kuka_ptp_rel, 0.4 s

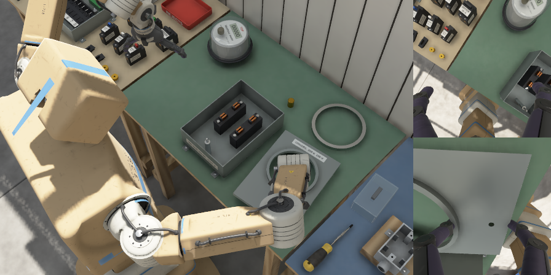R joints 97 32 -123 84 -52 20 -52, 417 -244 46, -9 24 -97, -96 -29 2, 89, tips 0 -53 146, 0 53 147. L joints 139 32 -121 119 -74 25 -56, 367 279 272, 12 12 -98, 70 -71 0, 126, tips 0 92 134, 0 -91 135. Torso joints 534. Base. Camera -12 -677 1439, 25 45 -86, 82 -57 -6

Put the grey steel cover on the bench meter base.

R: PTP_REL {A1 6.59, A2 -1.09, A3 5.04, A4 5.85, A5 -5.85, A6 2.05, A7 7.70}
R: GRIP(73.9)
R: SET_thumb({thumb_x 0.0, thumb_y -1.1, thumb_z 0.0})
R: SET_index({index_x 0.0, index_y 1.0, index_z 1.0})
